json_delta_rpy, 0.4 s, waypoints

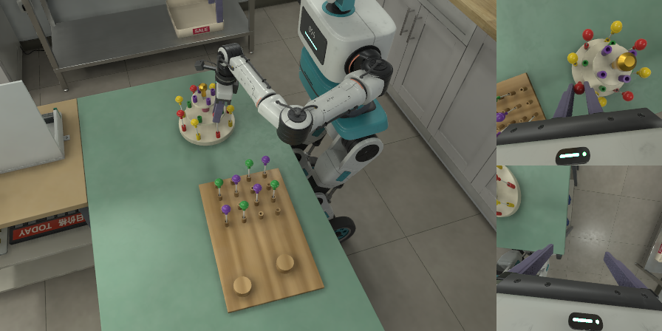R 370 -420 232, 0 0 -100, 0 -100 0, 128. L 490 50 133, 21 -8 -98, -23 -97 3, 25. Base. Camera 676 1048 1148, -18 -59 -79, -96 29 0

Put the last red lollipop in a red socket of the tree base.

{"right": {"position": {"x": 0.0, "y": -0.1, "z": 0.3}}, "left": {"position": {"x": -0.1, "y": 0.6, "z": -16.5}, "rotation": {"roll": 0.4, "pitch": -0.1, "yaw": 0.0}, "grip": 0.15}}
